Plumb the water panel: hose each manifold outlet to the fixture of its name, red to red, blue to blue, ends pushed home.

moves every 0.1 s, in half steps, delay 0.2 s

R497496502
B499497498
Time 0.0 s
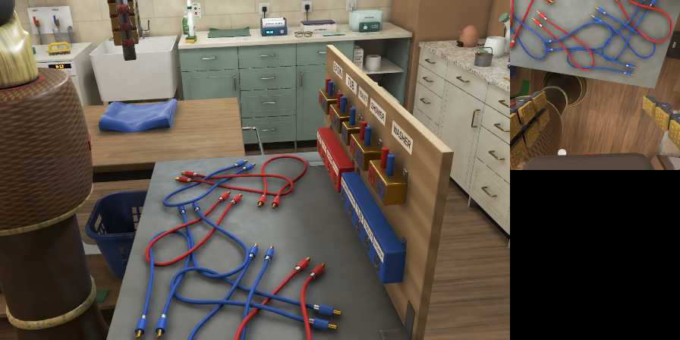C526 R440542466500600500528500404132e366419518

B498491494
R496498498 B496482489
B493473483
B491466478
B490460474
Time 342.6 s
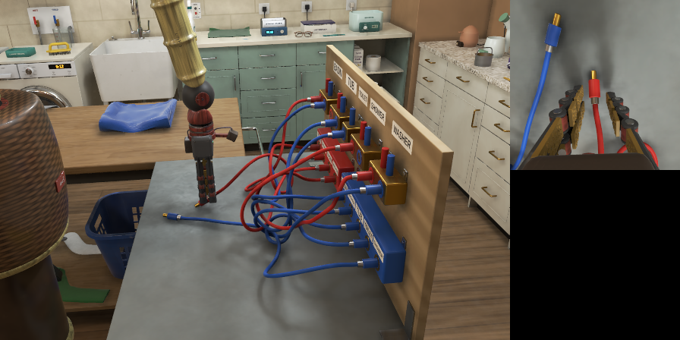C526 R461655536501600500494500600034e428487523

hold
hold
hold
R498496497500500500466
hold
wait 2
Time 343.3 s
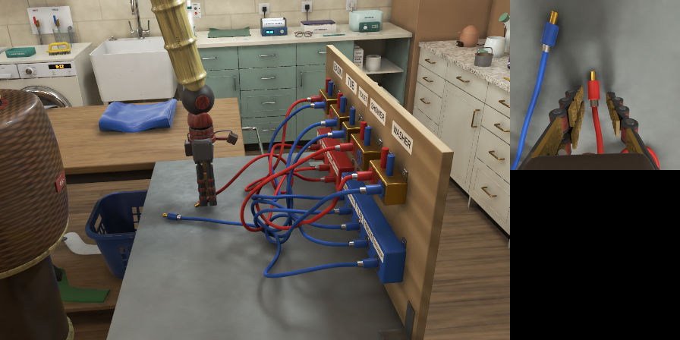C526 R461656536501600500494500600034e428487523

hold
hold
hold
hold
hold
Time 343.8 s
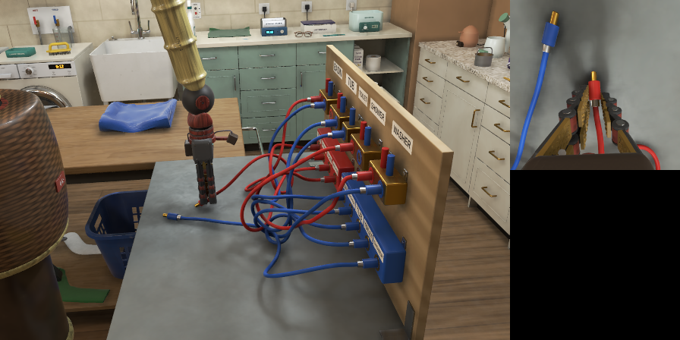C526 R461656536501600500494500600017e428487523

hold
hold
hold
R499490498500502500500
R497480500
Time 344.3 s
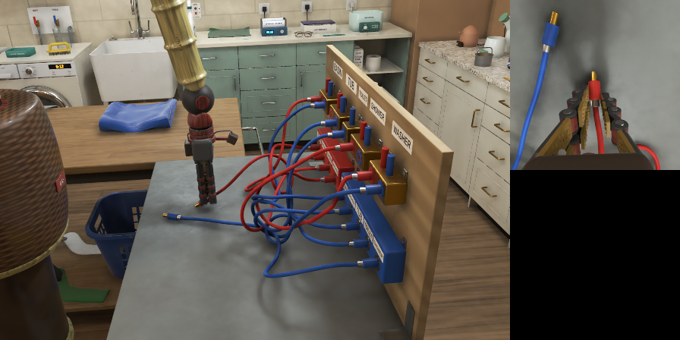C526 R461656536501600500494500600016e428487523

R498466501500506503500
R498456501501510504500
R504444505499520506500
R505438506499532506500
R509434511499546506500
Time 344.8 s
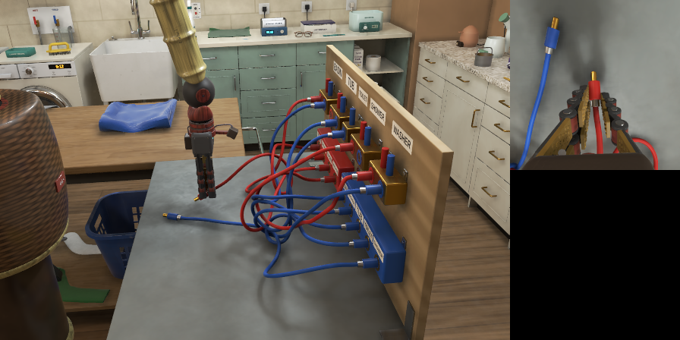C526 R461649537500600500500500600016e426481522

R510436513498558507500
R514438517498570507500
R518440519498578504500
R521442517498582504500
R523442513499584506500
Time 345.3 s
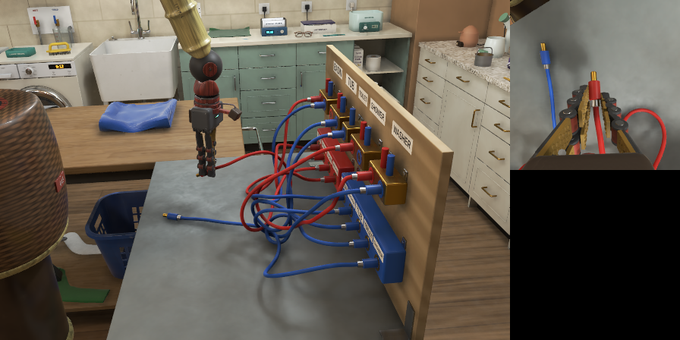C526 R464634541494600500548502588016e422470521

R527442509501586504500
R531444507501586502500
R535444503501586502500
R537446499501586502500
R543444497502586499500
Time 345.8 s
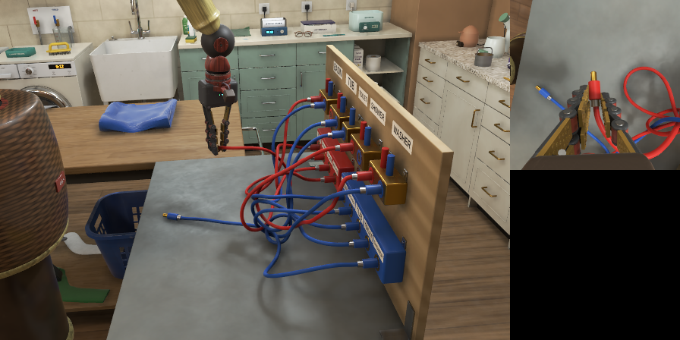C526 R472619544493600505596505529016e420463518

R543446494503586498500
R549448492505586496500
R556450487505586493500
R564452481505586491500
R568456477506584488500
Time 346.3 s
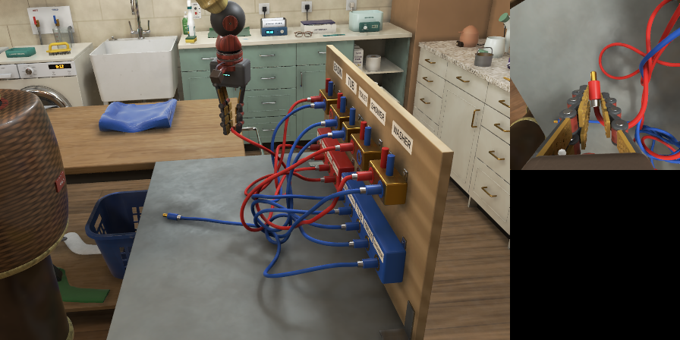C526 R484606543501599511588504453016e417457513

R573462476506578485500
R571470477506572482500
R571480480506564478500
R569490484505556473500
R565498489503542472500
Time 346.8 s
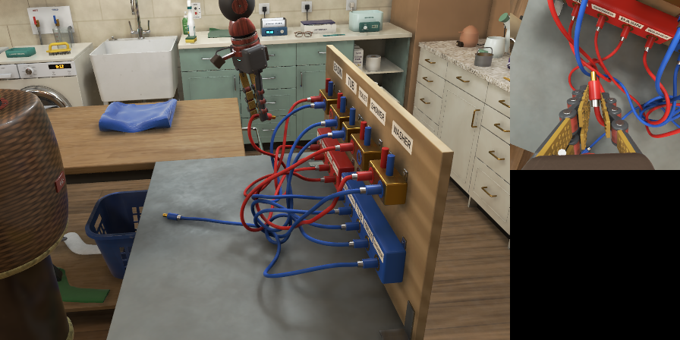C526 R503597538521597509537501407016e417454510

R559504494503528475500
R547506499501516479500
R536504500502508483500
R523502500500504487500
R512500499
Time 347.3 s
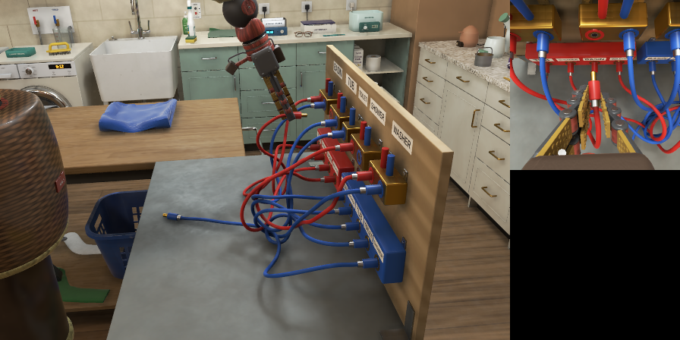C526 R519598536542591503508500400016e419460512

R502498499499500496500
hold
hold
hold
R509494498
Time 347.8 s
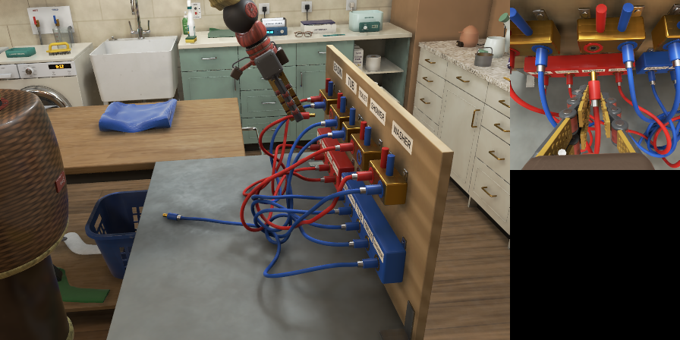C526 R522599537547588503507499400016e419461512

R517494499501502502500
R524494499
R527494499502502499500
R524492499
R520490500500502497500
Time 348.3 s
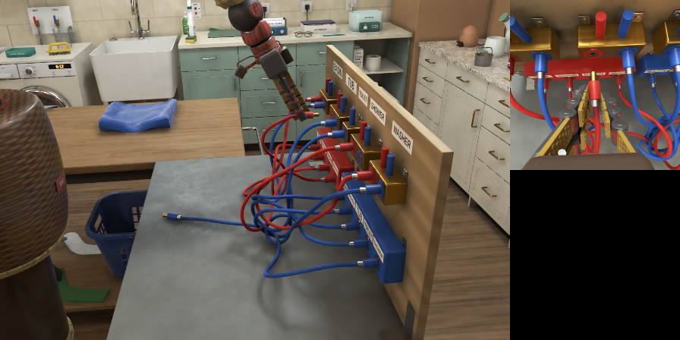C526 R526598537546589503506500400016e422463512

R513496500
R510500500
R509502498
R509500498
R507500499
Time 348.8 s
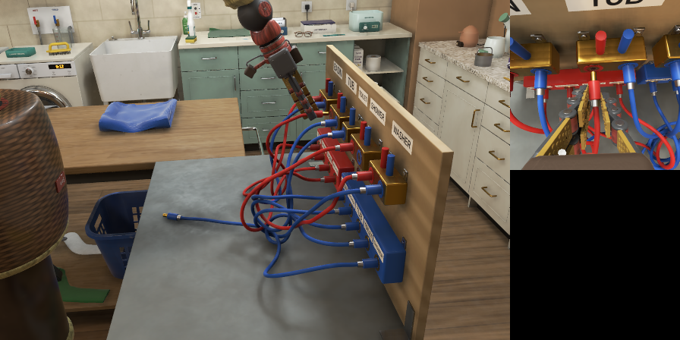C526 R531598537547588502505500400016e424465513

R506498498
R503494498
R502494499
hold
hold
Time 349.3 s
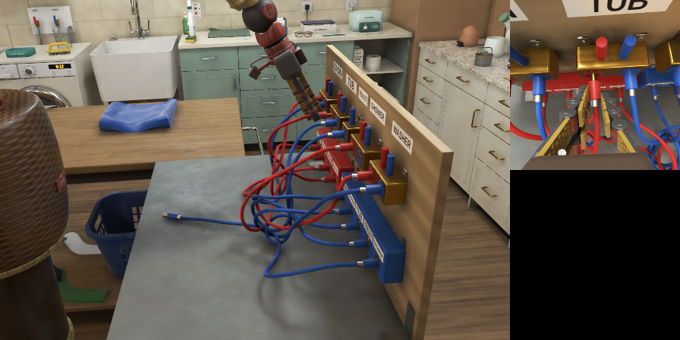C526 R533599537547588502505500400016e425467513

R504494499504500499500
R512494499509500498500
R519496498516500498500
R523496497520500497500
R526496497520500497500
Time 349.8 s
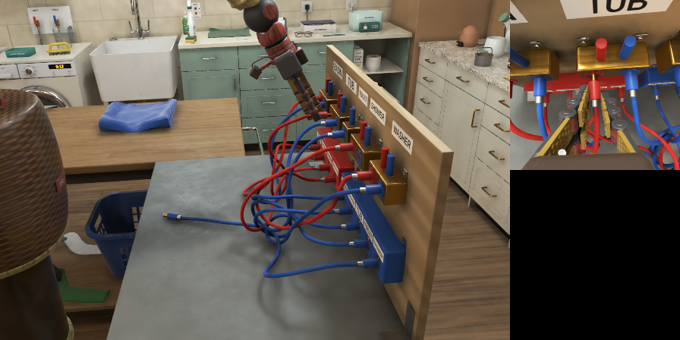C526 R534599537546588506505504400016e427467511

R523494497520500497500
R524494499508500497500
R523494500492502496500
R522494503479502496500
R521494504475500494500
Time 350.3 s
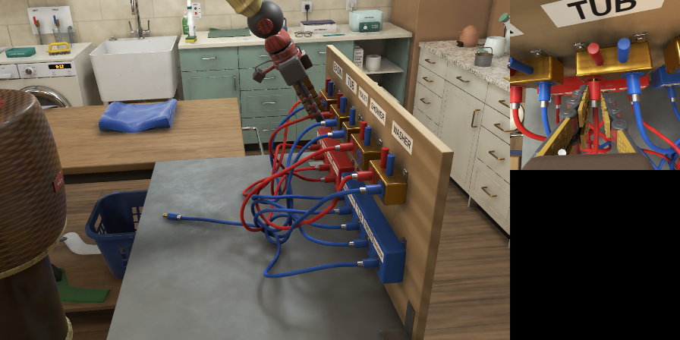C526 R536599537546587517505516401016e429468509

R520494502474498493500
R520494502474498493500
R521492501474498493500
R521492501475500491500
R520492500489500493500
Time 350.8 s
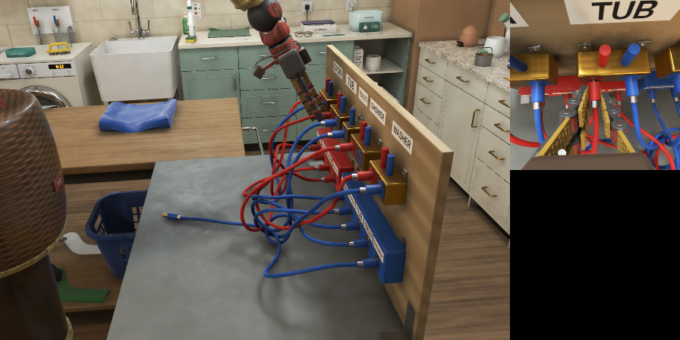C526 R536599538547588494504491400016e428471517

R519492498509498495500
R519492495523498497500
R516494495530500497500
R516494495530502497500e508498468
R515492496528502496500e508502471
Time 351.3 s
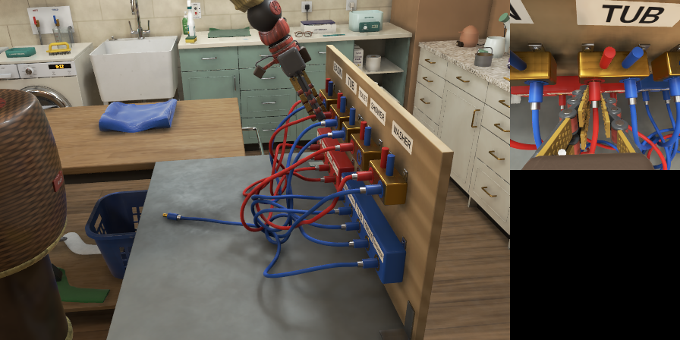C526 R536599538547588497506493400016e428469514

R513492497523504497500
R510492497516504498500
R505492496509504498500
R499492498
R495492497502502499500
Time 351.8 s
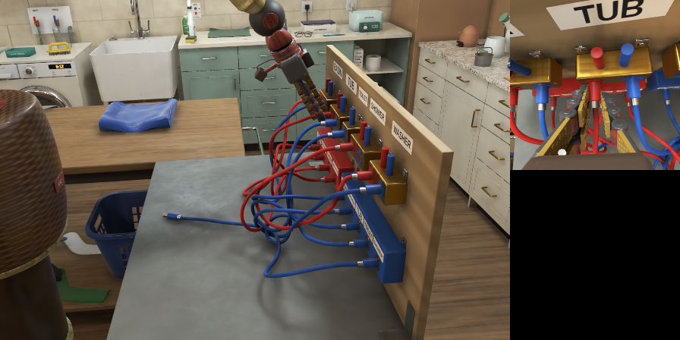C526 R537599537546588515506514401016e429468509

R493492498
hold
hold
R502494499492502496500
R510492500482502494500
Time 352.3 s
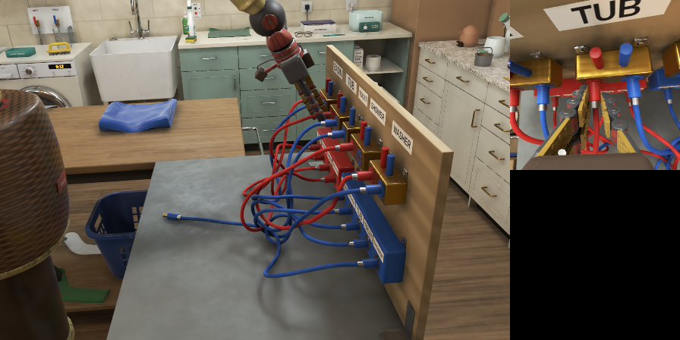C526 R537599537546588515505514401016e428467508

R514492502475500491500
R517492502474498493500
R520492502472498494500
R521492501471498495500
R520492500477498493500
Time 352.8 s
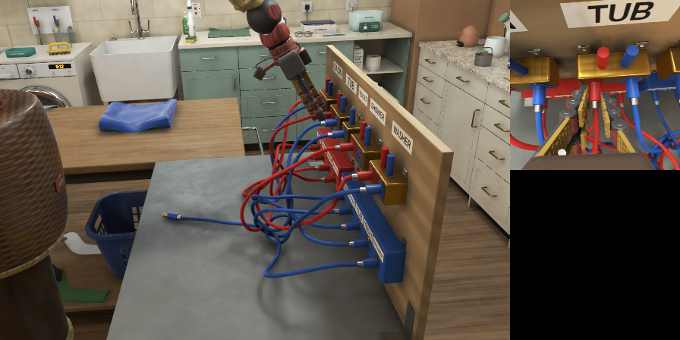C526 R537599538548588497504494400016e427470516

R518492501485500494500
R512492499490500497500
R500492497496500501500
R496494495
hold
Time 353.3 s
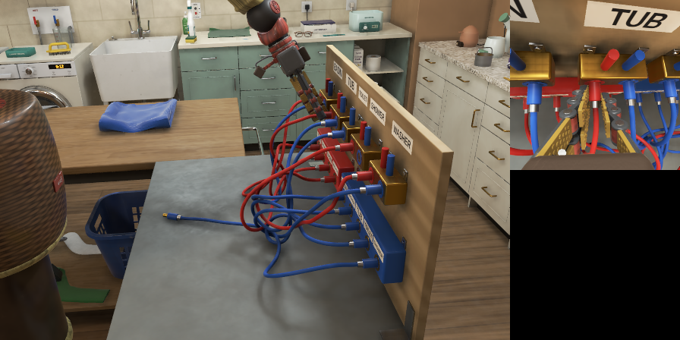C526 R537599538548586483504478403016e427473521

hold
R498494497500500500515
hold
hold
hold
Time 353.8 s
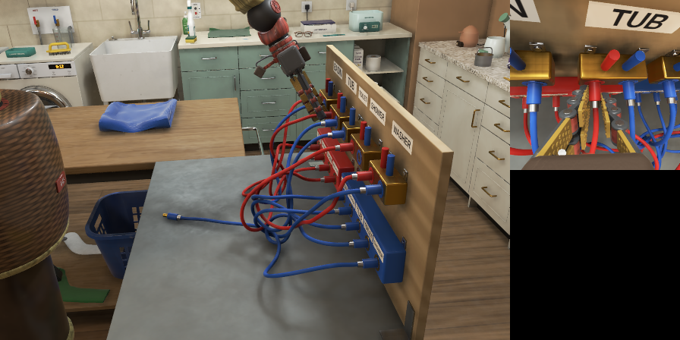C526 R537599538548586483505478403016e426472521

hold
hold
hold
hold
R492488499
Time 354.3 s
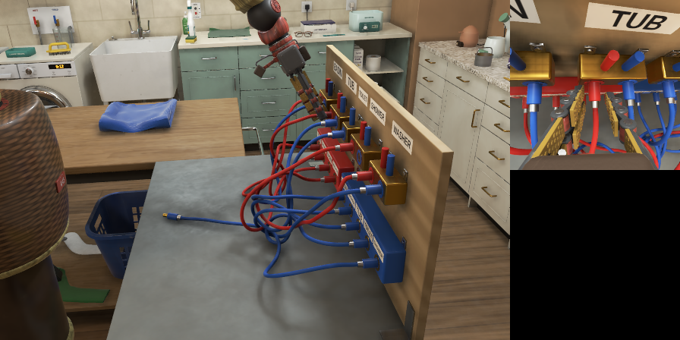C526 R537599538548586483505478403031e426472521

R486476501503498500500
R474462503506494501500
R464452503507490502500
R446452499508478504500
R436458497507464505500
R437476491505460506500
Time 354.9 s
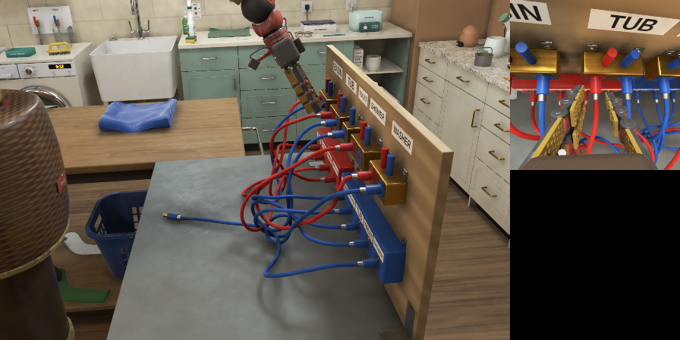C526 R531591540548587489511482402031e420461517

R449492489503464508500
R456504489501466507500
R458504492501464507500
R456504489502466506500
R455506487501466504500
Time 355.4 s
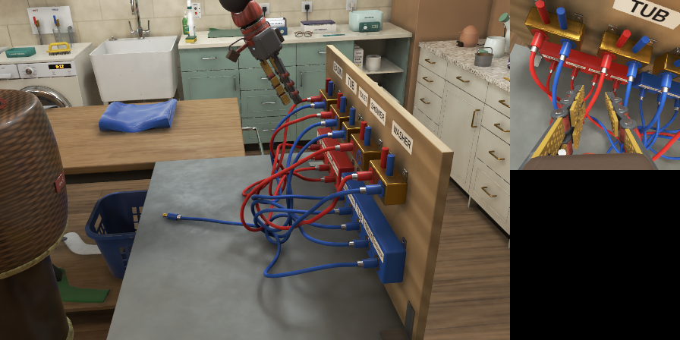C526 R517588538545589507543486411031e415450510

R456508486498466504500
R457510488499466506500
R459510489501466504500
R448518485499456506500
R430530481498442507500
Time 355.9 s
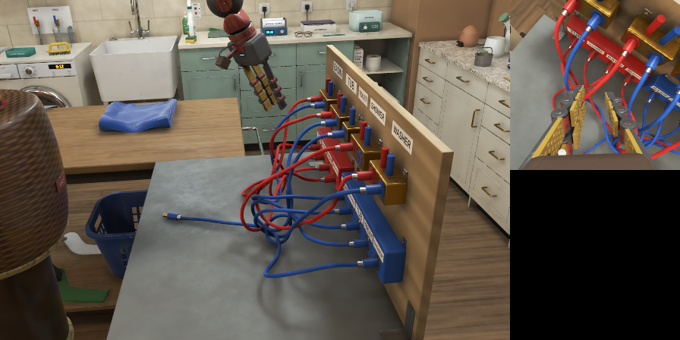C526 R506591535537591519568488428031e412448505

R414540478496430508500
R405546473495422507500
R401548471493418508500
R397550472492416506500
R398552471491416505497
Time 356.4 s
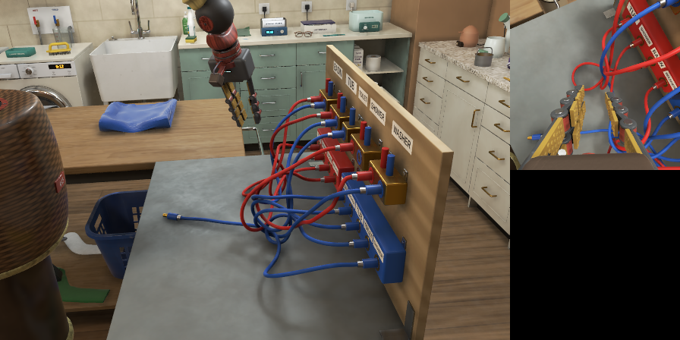C526 R487600530517593531597491477031e411453498

R398552471488416504497
R398550471488416504500
R400550469488418501500
R403548470490422500500
R415540473492430499500
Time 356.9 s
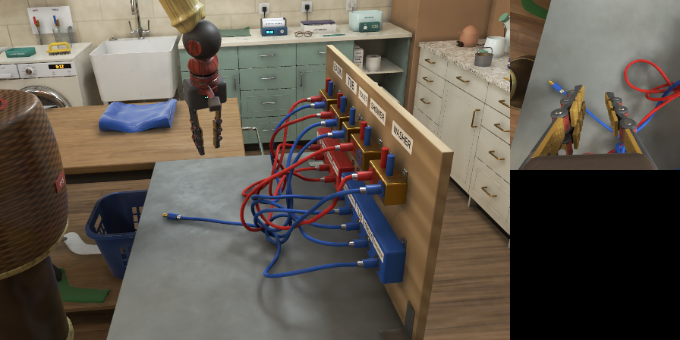C526 R461615523490596525586496550031e412458498

R432532477493444498500
R452522484495460497500
R469514489496474498500
hold
hold
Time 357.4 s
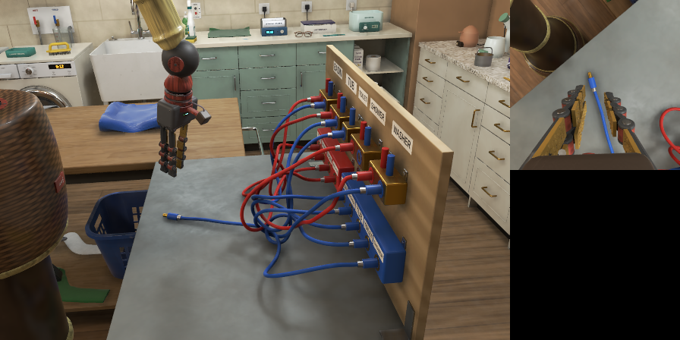C526 R443624518483598511550499587028e411461502

hold
hold
R499510498501498502500
R502528499502494503500
R509554498502490506500
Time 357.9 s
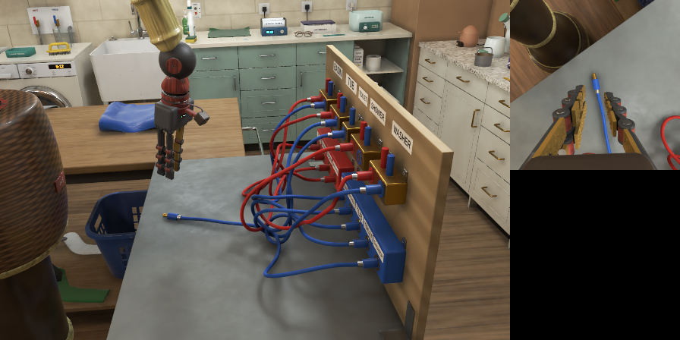C526 R442625518482598510548500588028e412462502

R514574499502486506500
R512588499504486505500
R507590499504486505500
R497580500
R491568502502494499500
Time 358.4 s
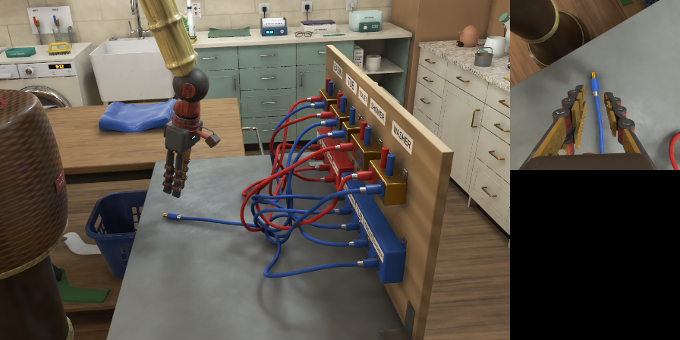C526 R445643518475596510538500592028e424481504

R488548501
R488534501
R493520501
R496510501
hold
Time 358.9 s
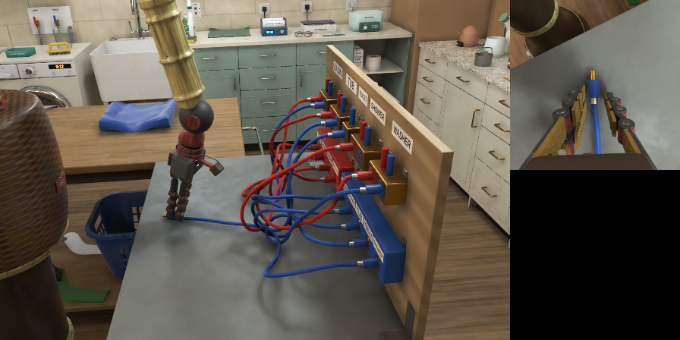C526 R443658519474596510534500594028e428492505

R496500498
hold
hold
R494500499
R493500498501500502472
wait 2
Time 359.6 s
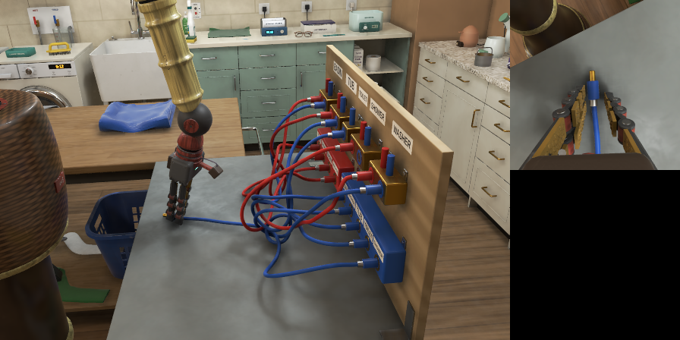C526 R443659519475596509534500594028e428492506

hold
hold
hold
R497498500
hold
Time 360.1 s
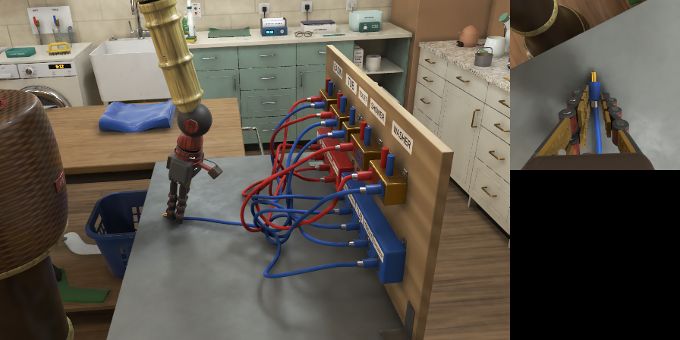C526 R443659519474596509534500594017e428493506

hold
hold
hold
hold
R499490498500502500500
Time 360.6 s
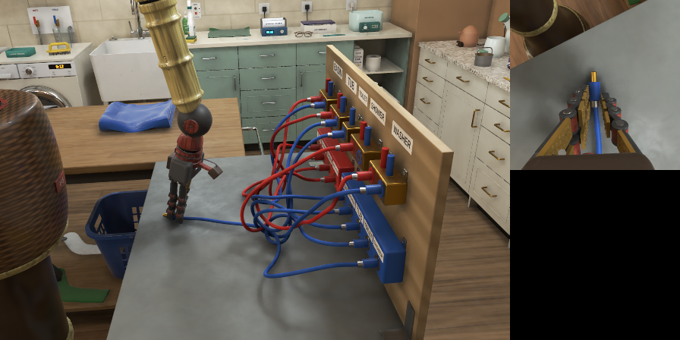C526 R443659519474596510534500594016e428493506

R500482497500504500500
R505470493499508498500
R510458490500512497500
R515440486500520497500
R518428481499528498500
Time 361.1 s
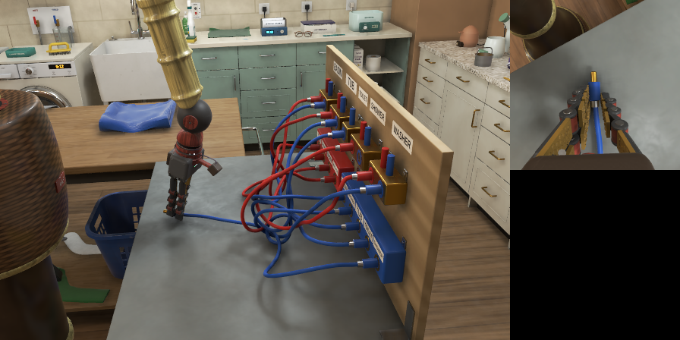C526 R444654518476596511539500592016e427488504

R526420475498538497500
R531416471498548497500
R536414464496556498500
R541414458495562497500
R547420453495566497500
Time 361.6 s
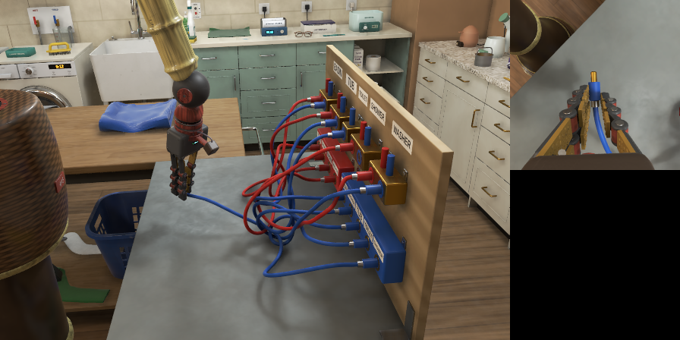C526 R451634512484597517570499571016e419470496

R550424451496568498500
R552428447497570500500
R557432443496572501500
R560438440496572501500
R566442441497572500500
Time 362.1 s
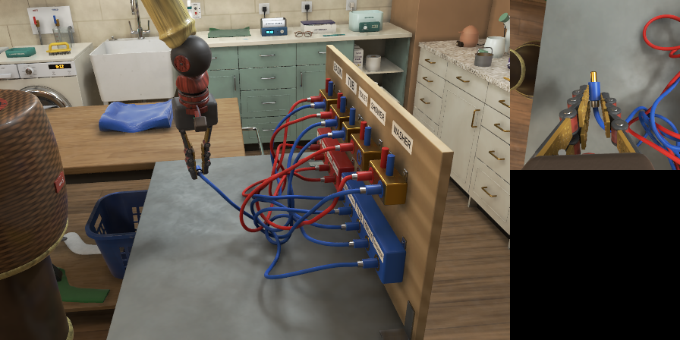C526 R465615499497598519599500516016e412457486

R568448441499574498500
R571452442500574500500
R574458442502574499500
R580462443502574496500
R582468449502574496500
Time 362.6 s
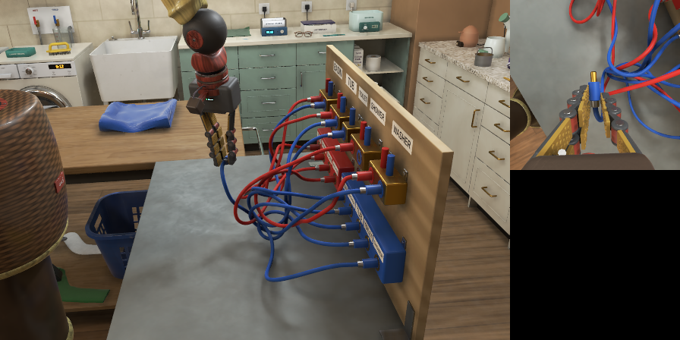C526 R484602483509598517587500451016e411452479

R587470452502572496500
R589476461502570496500
R591482467501566494500
R588488477501560494500
R585492485501550494500
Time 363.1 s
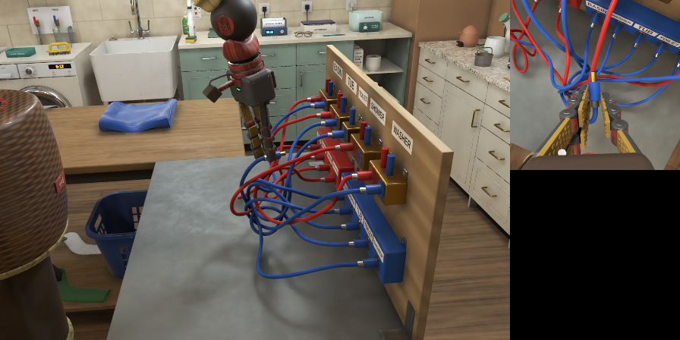C526 R507596472521597510541500409016e417455476

R575496492499540496500
R566500497498530497500
R553500499498518497500
R538500503500510497500
R525498503
